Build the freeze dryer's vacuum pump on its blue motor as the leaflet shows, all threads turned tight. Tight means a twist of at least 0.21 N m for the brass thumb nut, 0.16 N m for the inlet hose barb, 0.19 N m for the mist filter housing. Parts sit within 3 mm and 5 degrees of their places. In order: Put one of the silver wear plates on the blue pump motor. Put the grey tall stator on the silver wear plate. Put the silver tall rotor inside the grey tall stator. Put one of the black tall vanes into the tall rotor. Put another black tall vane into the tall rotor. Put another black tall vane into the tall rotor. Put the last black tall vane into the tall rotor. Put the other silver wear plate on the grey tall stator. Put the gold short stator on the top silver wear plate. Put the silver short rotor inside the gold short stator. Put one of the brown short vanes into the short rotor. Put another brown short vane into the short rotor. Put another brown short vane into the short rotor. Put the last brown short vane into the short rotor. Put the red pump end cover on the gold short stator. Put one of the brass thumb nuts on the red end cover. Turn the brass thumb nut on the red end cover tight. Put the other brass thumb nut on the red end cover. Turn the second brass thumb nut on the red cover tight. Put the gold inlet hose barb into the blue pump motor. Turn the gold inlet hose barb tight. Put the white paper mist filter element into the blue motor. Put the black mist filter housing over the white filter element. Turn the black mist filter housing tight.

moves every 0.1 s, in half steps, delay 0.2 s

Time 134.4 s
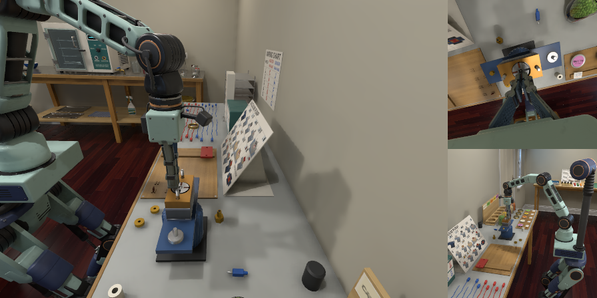C528 R473577353499600500504500400003e393483380

hold
hold
R502500499500500500510
R500500500500500500507
R500500500
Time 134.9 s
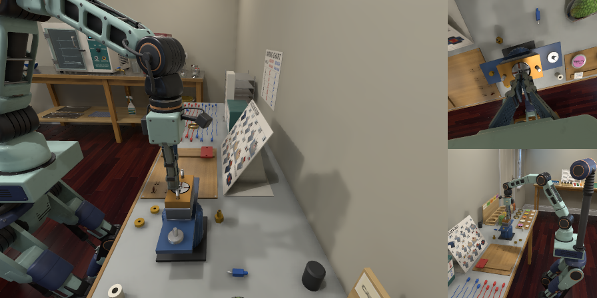C528 R473578353499600500504500400003e394483380

hold
R500498500
R500486500
R500472500
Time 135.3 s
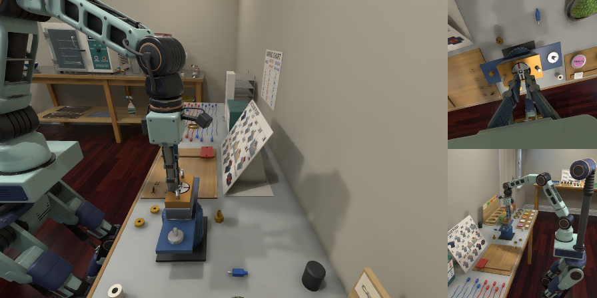C528 R473578353499600500504500400013e394483380

R497452505500502500500
R493440512500508500500
R483450532500520500500
R471474555500534500500
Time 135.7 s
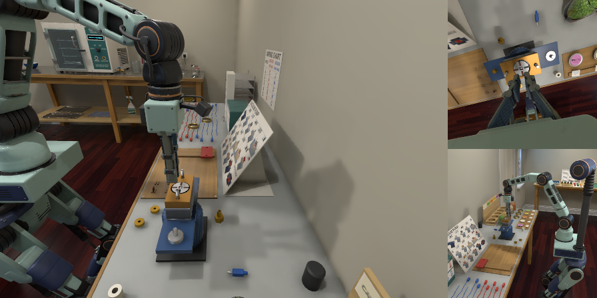C528 R472570354499600500503500400013e392482381

R458494580500550500500
R448508597502564499500
R441526602502572499500
R441544595501576502506
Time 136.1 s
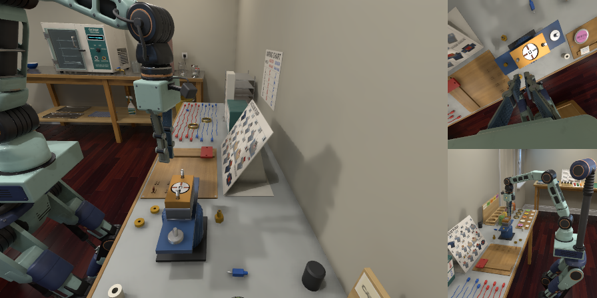C528 R465565368500600500472500404013e383476386

R443562587501578502500
R446580577502578501500
R450592563502574501500
R456598553502570499500
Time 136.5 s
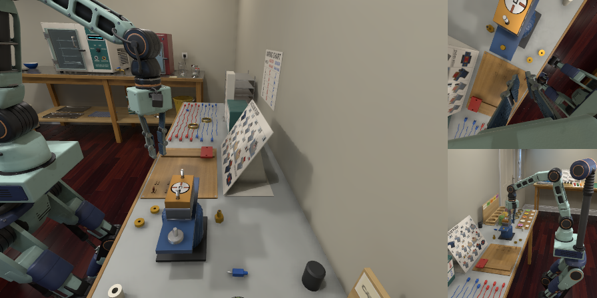C528 R452577388500600499425500434019e372472393

R456600549502566499500
R463594543502556499500
R473586529500540500500
R486568515500522500500
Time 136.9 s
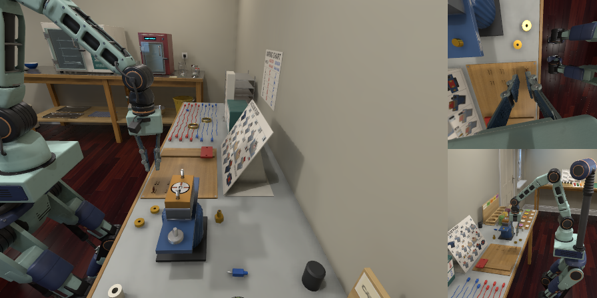C528 R442598400500600500402500480019e373472397

R492548507502510499500
R499528502502504499500
R500514500
hold
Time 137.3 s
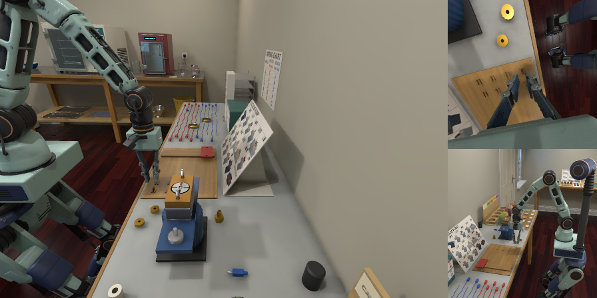C528 R439612403500600500400500495019e381475401

hold
hold
R500508500
R501518502
R501526502
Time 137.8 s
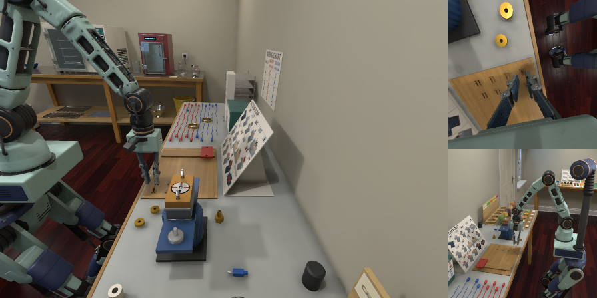C528 R439613403500600501400500496019e382476401

R500530500
R500526500
R500518500
hold
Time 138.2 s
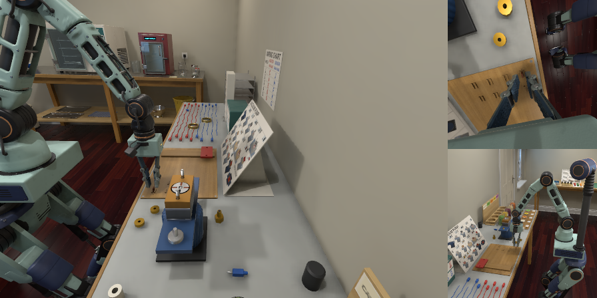C528 R439618403500600501400500496019e386478402

R499502498500500500481
hold
hold
hold
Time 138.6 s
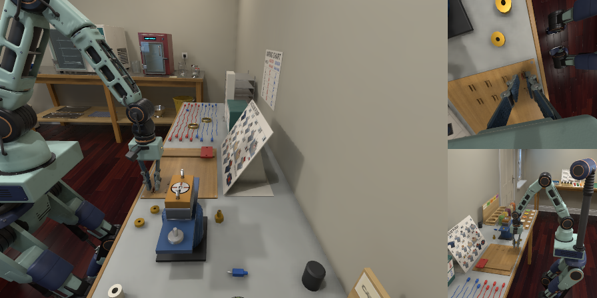C528 R439620403500600501400500496016e388479402

hold
hold
R500498500
R500490500
R500478500
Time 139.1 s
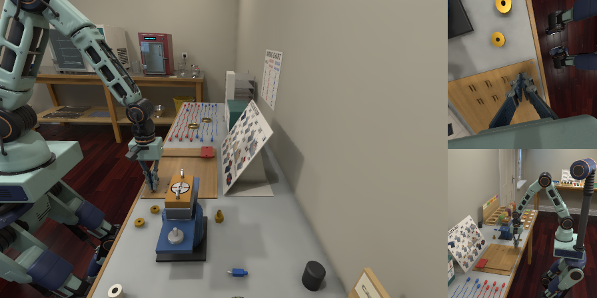C528 R439620403500600501400500496003e388479402

R500458500
R503436497
R510414486
R520400471
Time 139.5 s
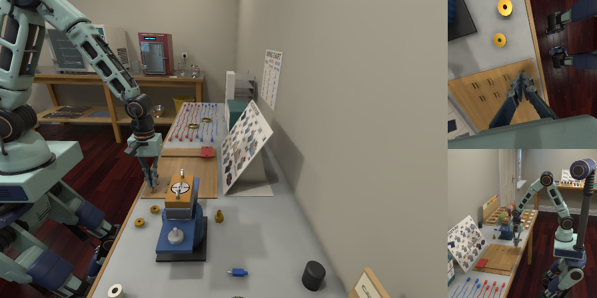C528 R439615403500600501400500496003e384477402

R531396453
R541400441
R545402436
R545406434
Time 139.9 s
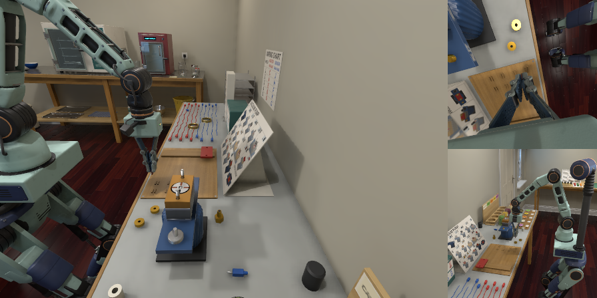C528 R443594397500600501400500495003e373472397

R549414426
R555422420
R563436412
R564454407
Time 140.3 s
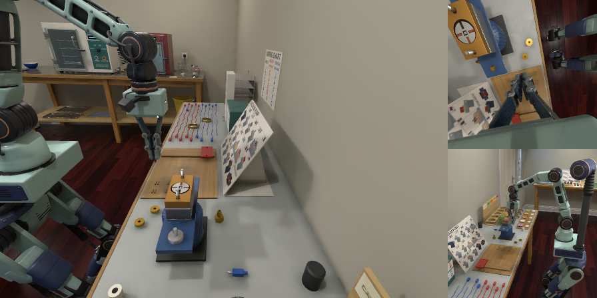C528 R453574382500600501400500496003e372472394

R566472402
R565488407
R556506422
R542522441
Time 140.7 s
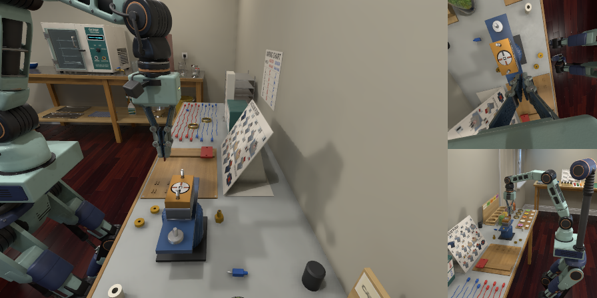C528 R467562363499600501400499496003e385477389

R525538465
R510550486
R503544497
R502532499
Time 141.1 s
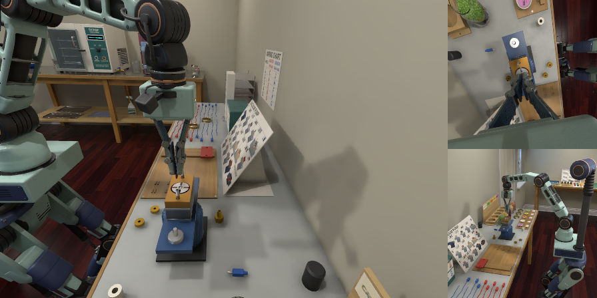C528 R476566350499600501400499496003e397485384

R500516500
hold
hold
hold
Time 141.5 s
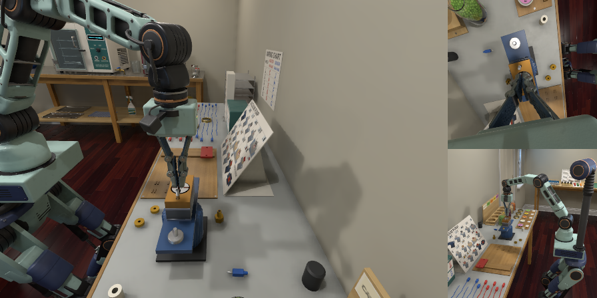C528 R477574350500600501400500496003e398486384

hold
R500504500
R500508500
R502512499
R500512500
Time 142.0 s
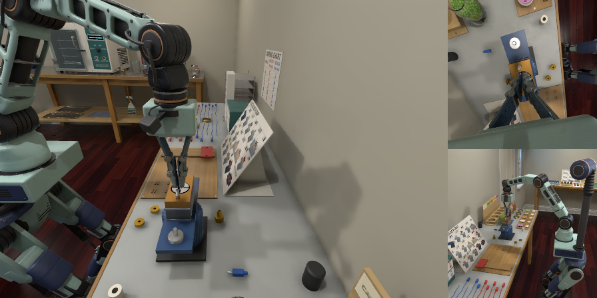C528 R477574350500600501400500496003e398486384

R500510500
R501510502
R499512502
R499510502
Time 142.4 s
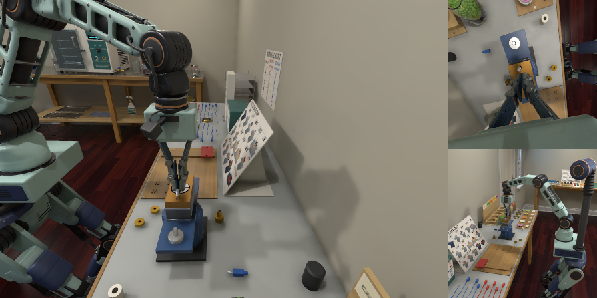C528 R477576350500600501400500496003e399486384

R500504500
hold
hold
hold
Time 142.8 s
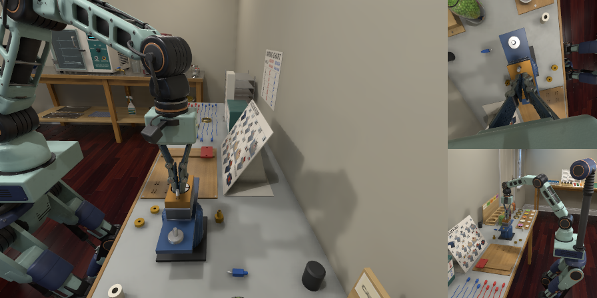C528 R477578350500600501400500496003e399486384

R500500500500500500510
R500500500500500500507
hold
hold
R500494500
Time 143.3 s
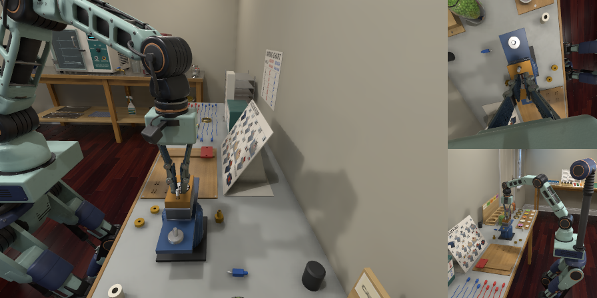C528 R477578350500600501400500496013e399486384

R500480500
R501462502
R500444508500498500500
R501444525500492500500
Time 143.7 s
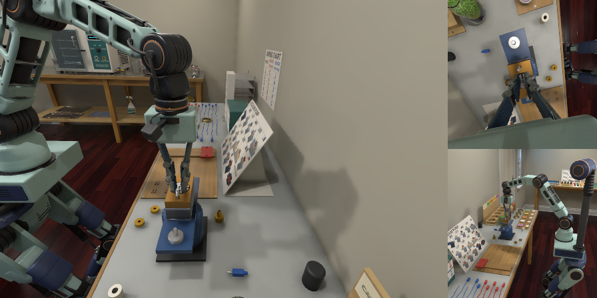C528 R477576350500600501400500496013e399486384

R503462549500484500500
R504484580501474502500
R505502605501464502500
R507514619500460500500
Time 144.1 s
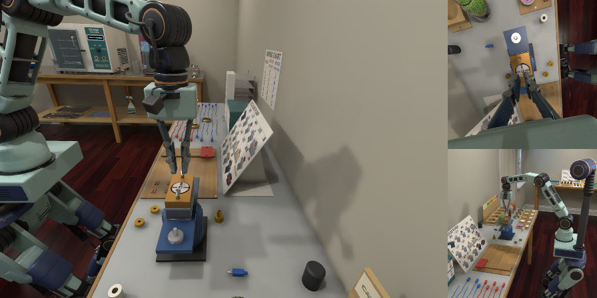C528 R477565356500600501401500490013e396484386

R507520624500458500500
R506528622500458500540
R507536617500458500540
R507542617500458500540
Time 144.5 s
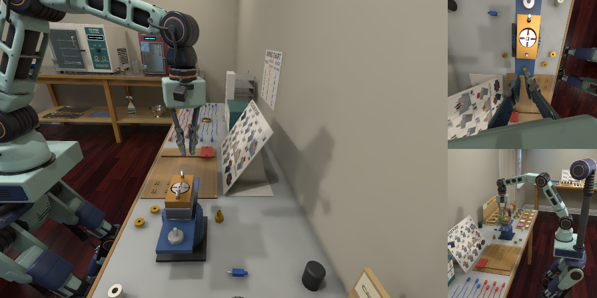C528 R478568380499600500408500461013e393482393

R506546615502458499540
R508548615502458499540
R508548613500458500540
R508548613500458500540
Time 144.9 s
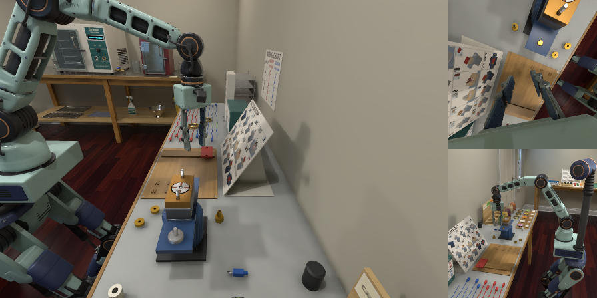C528 R479576406499600500425500434051e395483401

R506550615502458499534
R508550615502458499500
R508550615502458499500
R506550615502458499500
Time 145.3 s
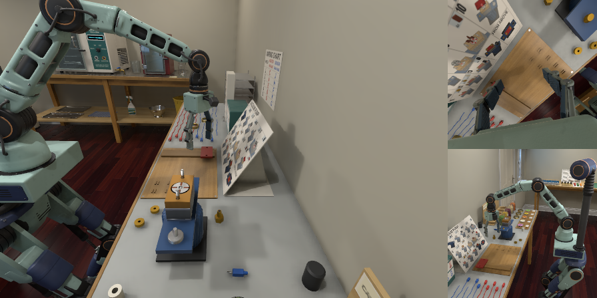C528 R480587431499600500450499414108e401489409

R508550613500460500500
R506550609499462498500
R506552607501462498500
R505552584502468499500
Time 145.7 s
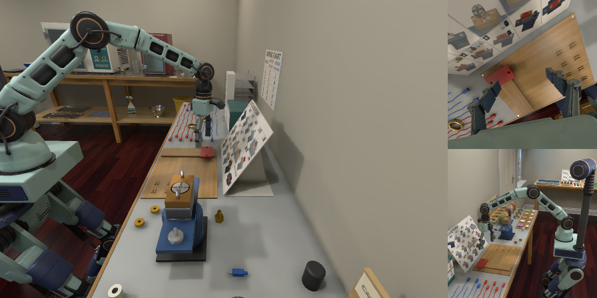C528 R481598456498600500479499402113e408500420

R504558555502480499500
R503552529501490498500
R502536512
R501520502
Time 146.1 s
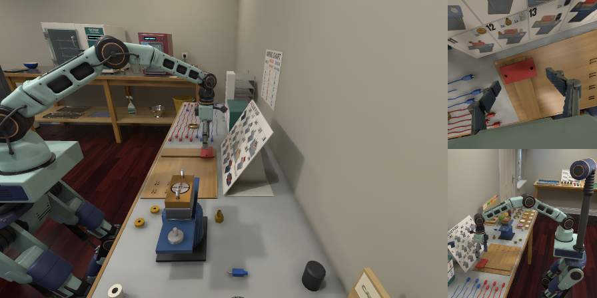C528 R482610474498600499503499400113e413513430

R501508498502500499500
hold
R500498500
hold
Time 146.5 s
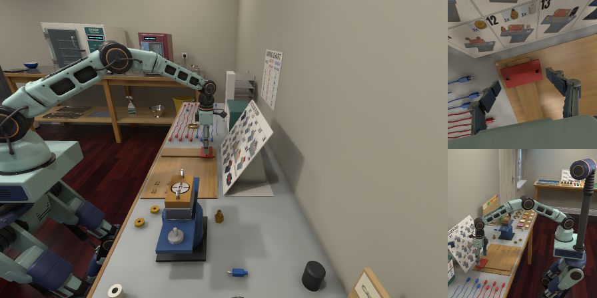C528 R482616476499600500505500400113e414515431

R500504500
R502512499
R502522499
R502528501
R501528502
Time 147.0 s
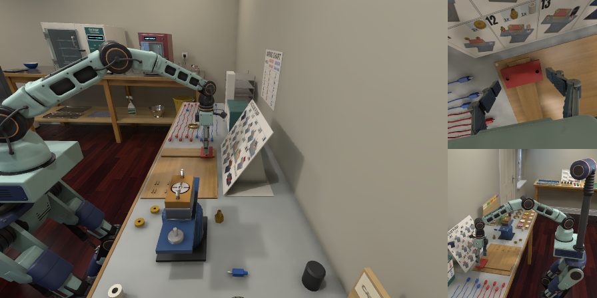C528 R482616476499600500505500400113e414516431

R500520500
R500514500
R500506500
R500500500500500500485
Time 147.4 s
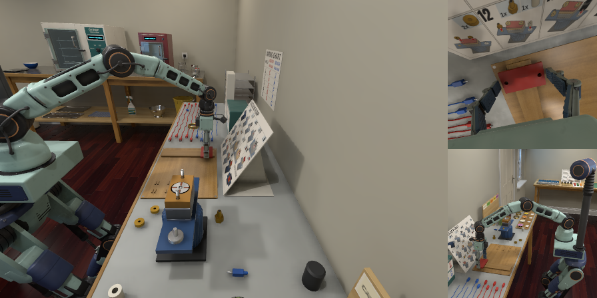C528 R483622476499600500505500400113e415518431

R500498500
hold
hold
hold
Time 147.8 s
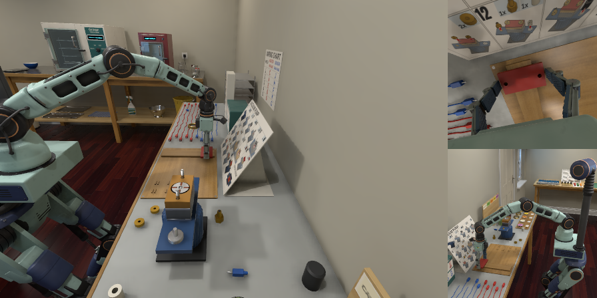C528 R483623476499600500505500400108e416519431

hold
R500494500500500500492
R500482500
R499460498
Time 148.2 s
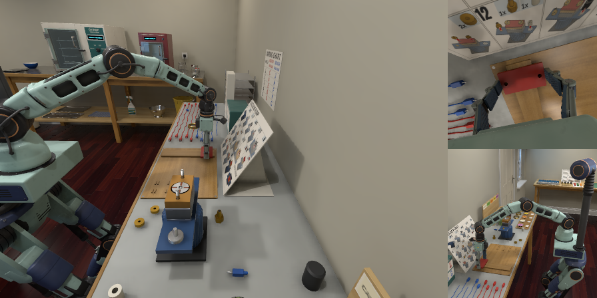C528 R483623476499600500505500400104e416519431

R501436496
R499420477
R497420451
R495428424
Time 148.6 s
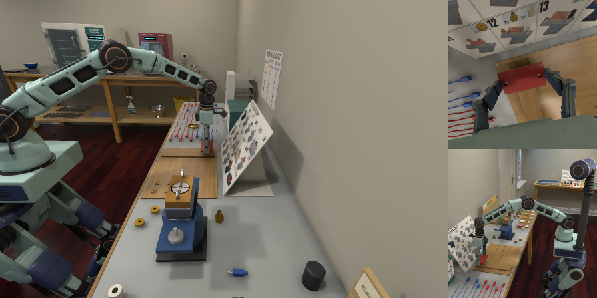C528 R483612475499600500505500400104e414515430

R493438404
R491448396
R492450394
R494448391
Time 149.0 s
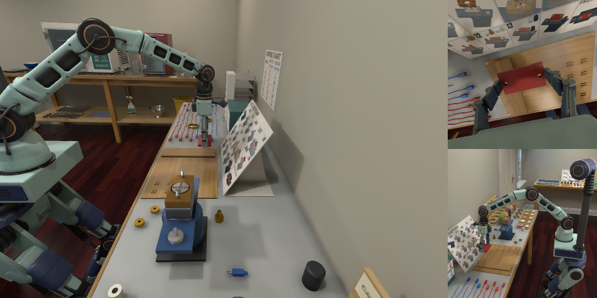C528 R482598458500600501505501400104e409501420

R494446391
R492448392
R492448392
R492448392
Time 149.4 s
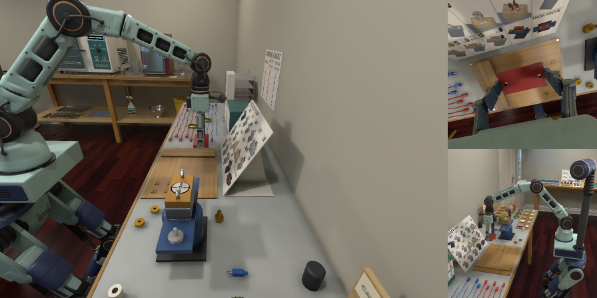C528 R481586434500600501505501400104e402490408

R492450394
R493452389
R493456389
R493460389
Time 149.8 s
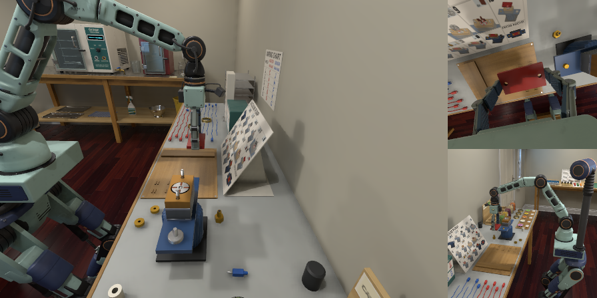C528 R479575410500600501505501400104e396484398

R494466385498502501500
R494476385
R493484383
R492490387
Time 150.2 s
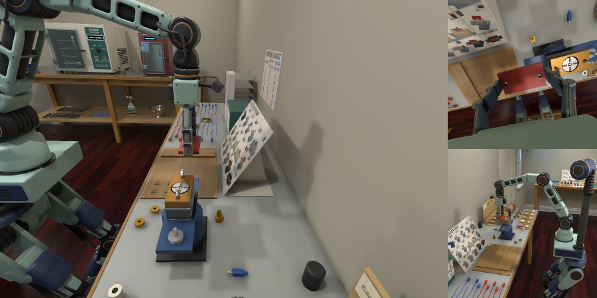C528 R478567385499600500504500400104e392481390

R495494395
R495504409
R496516432
R497524457
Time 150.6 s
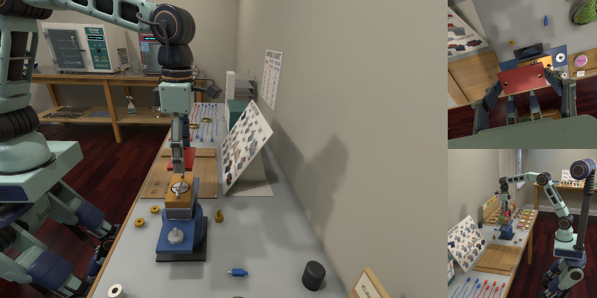C528 R477566361499600501504501400104e393482382

R499522482
R498516494
R500506500
hold
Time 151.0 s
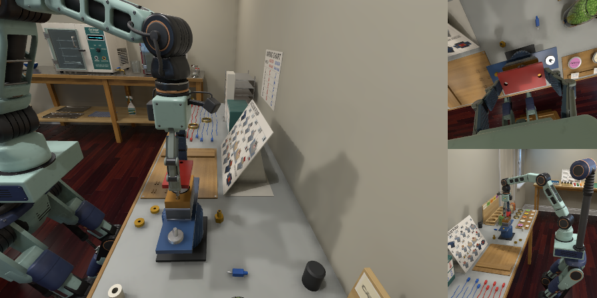C528 R477570353499600500504500400104e394484378

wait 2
R500502500
R500506500
R500508500
R500508500
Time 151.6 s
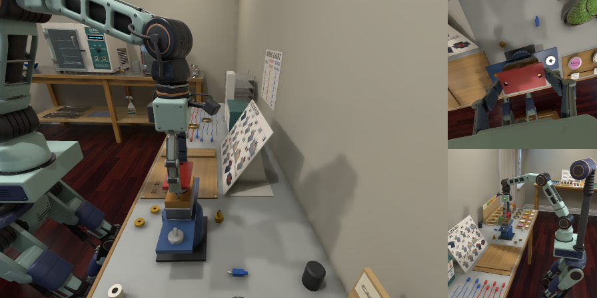C528 R477571354499600500504500400104e394484378

R500508500
R500508500
R500508500
R500510500
